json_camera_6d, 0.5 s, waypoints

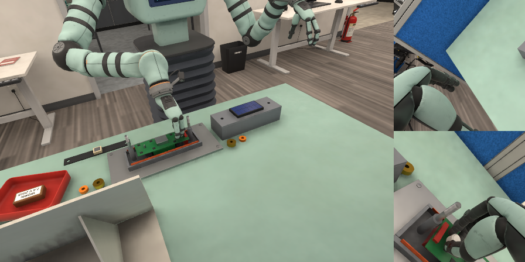R -54 5 649, 9 80 60, 40 52 -75, 8, tips 13 28 104, 18 47 105, 3 49 105. L 356 -316 764, 9 79 60, -40 -52 75, 81, tips 13 10 103, 18 -89 104, 3 -90 105. Base. Camera 1293, -9 -79 -60
{"right": {"position": [-0.054, 0.005, 0.649], "rotation": [0.911, -0.309, 0.275, 0.404, 0.521, -0.752], "gripper": 0.008, "thumb": [0.013, 0.028, 0.104], "index": [0.018, 0.047, 0.105], "middle": [0.003, 0.049, 0.105]}, "left": {"position": [0.356, -0.316, 0.764], "rotation": [-0.912, 0.307, -0.273, -0.401, -0.525, 0.751], "gripper": 0.081, "thumb": [0.013, 0.010, 0.103], "index": [0.018, -0.089, 0.104], "middle": [0.003, -0.090, 0.105]}, "base": [0.000, 0.000, 0.000]}

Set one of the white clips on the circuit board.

{"right": {"position": [-0.055, 0.006, 0.649], "rotation": [0.911, -0.309, 0.275, 0.404, 0.522, -0.751], "gripper": 0.010, "thumb": [0.013, 0.026, 0.105], "index": [0.018, 0.049, 0.105], "middle": [0.003, 0.050, 0.105]}, "left": {"position": [0.356, -0.316, 0.764], "rotation": [-0.912, 0.308, -0.273, -0.401, -0.524, 0.751], "gripper": 0.081, "thumb": [0.013, 0.010, 0.103], "index": [0.018, -0.089, 0.104], "middle": [0.003, -0.090, 0.105]}, "base": [0.000, 0.000, 0.000]}
